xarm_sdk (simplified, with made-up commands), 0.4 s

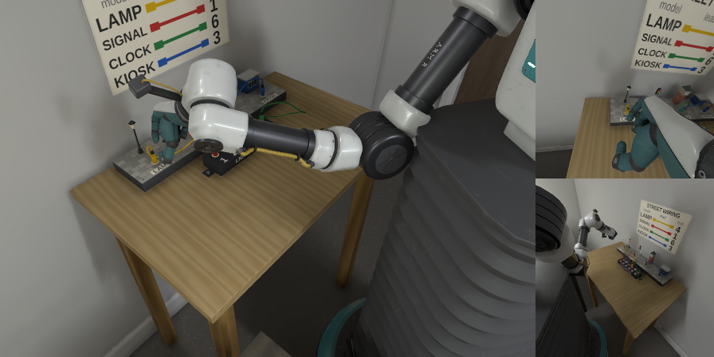R 580 -283 156, 41 8 -91, 19 -98 0, 25, tips 16 20 106, 17 74 107, 7 44 74, -10 40 66, -21 39 60. Base. Camera 498 332 633, -16 -71 -69, -97 23 -1
arm.set_servo_cartesian([580.0, -282.6, 156.0, -179.7, -24.8, 10.8])
arm.set_gripper_position(217)
arm.move_thumb(16.3, 19.6, 106.3)
arm.move_index(16.5, 74.3, 107.2)
arm.move_middle(6.6, 44.0, 74.1)
arm.move_ring(-9.7, 40.2, 65.9)
arm.move_little(-20.9, 39.4, 59.8)
base.move(0.0, 0.0, 0.0)

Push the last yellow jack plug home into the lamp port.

finish()
